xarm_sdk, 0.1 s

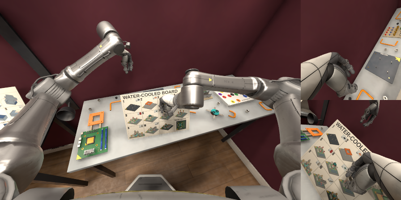R 473 -84 993, 0 1 -100, 88 47 0, 11, tips 16 35 134, 26 60 135, 7 64 135, -11 47 60. L 717 137 1114, -16 -2 -99, -97 21 15, 29, tips 15 -28 134, 26 -73 136, 7 -73 136, -11 -43 71. Base. Camera 136 -1 1458, 68 -1 -73, -1 -100 0
right.set_servo_cartesian([472.6, -84.1, 992.8, 179.9, -0.5, 118.3])
right.set_gripper_position(89)
right.move_thumb(16.0, 35.1, 134.2)
right.move_index(25.9, 60.3, 135.4)
right.move_middle(7.0, 64.0, 134.9)
right.move_ring(-11.0, 46.9, 60.1)
left.set_servo_cartesian([716.6, 137.2, 1113.8, 171.4, -3.1, -102.0])
left.set_gripper_position(234)
left.move_thumb(14.9, -28.2, 134.3)
left.move_index(25.8, -72.6, 135.5)
left.move_middle(7.2, -73.4, 135.6)
left.move_ring(-11.0, -43.3, 71.1)
base.move(0.0, 0.0, 0.0)

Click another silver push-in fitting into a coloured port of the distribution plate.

right.set_servo_cartesian([482.3, -138.7, 995.0, 180.1, -0.1, 111.8])
right.set_gripper_position(0)
right.move_thumb(16.0, 42.1, 132.2)
right.move_index(24.9, 56.3, 134.4)
right.move_middle(7.0, 61.0, 133.9)
right.move_ring(-11.0, 47.0, 60.1)
left.set_servo_cartesian([716.6, 137.3, 1113.7, 171.3, -3.0, -101.9])
left.move_thumb(14.6, -28.3, 134.3)
left.move_index(25.8, -73.0, 135.5)
left.move_ring(-11.0, -43.3, 71.2)
base.move(-0.1, 0.1, 0.0)
